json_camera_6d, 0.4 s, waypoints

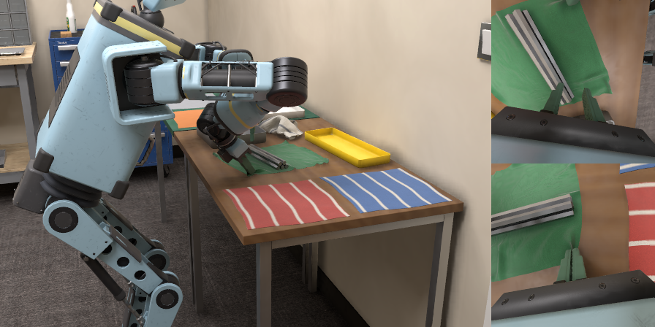R 13 17 1685, 50 67 54, 50 29 -82, 2. L -2 -84 1811, 2 94 33, -99 -3 14, 36. Base. Camera 1381, -1 -94 -34
{"right": {"position": [0.013, 0.017, 1.685], "rotation": [0.702, -0.685, 0.193, 0.503, 0.286, -0.816], "gripper": 0.002}, "left": {"position": [-0.002, -0.084, 1.811], "rotation": [-0.140, 0.332, -0.933, -0.990, -0.025, 0.140], "gripper": 0.036}, "base": [0.000, 0.000, 0.000]}

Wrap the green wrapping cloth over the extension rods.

{"right": {"position": [0.013, 0.018, 1.685], "rotation": [0.702, -0.685, 0.193, 0.502, 0.285, -0.816], "gripper": 0.000}, "left": {"position": [-0.028, -0.087, 1.819], "rotation": [-0.397, 0.356, -0.846, -0.917, -0.104, 0.386], "gripper": 0.036}, "base": [0.000, 0.000, 0.000]}
